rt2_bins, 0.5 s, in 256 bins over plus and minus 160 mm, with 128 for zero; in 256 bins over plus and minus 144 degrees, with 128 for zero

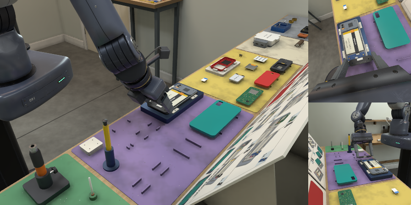R 488 103 49, 18 52 -84, 95 -32 0, 71. Base. Camera 713 -456 449, -33 77 -55, 92 38 -1

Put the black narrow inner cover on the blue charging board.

0 125 143 129 128 128 128 101 128 128 128
